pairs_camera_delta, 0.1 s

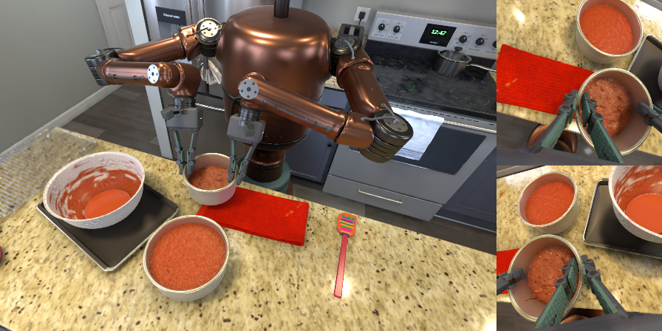R -191 7 837, -3 97 23, -99 -6 11, 12. L -38 34 820, -21 92 33, -96 -27 12, 12. Camera 712, 4 -72 -70

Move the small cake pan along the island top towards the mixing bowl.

R: position x=-61 y=-24 z=+19 rotation rx=+0.3 ry=-0.2 rz=+1.5 grip=-12 | L: position x=-54 y=-23 z=+18 rotation rx=-0.2 ry=+0.0 rz=-0.7 grip=-12
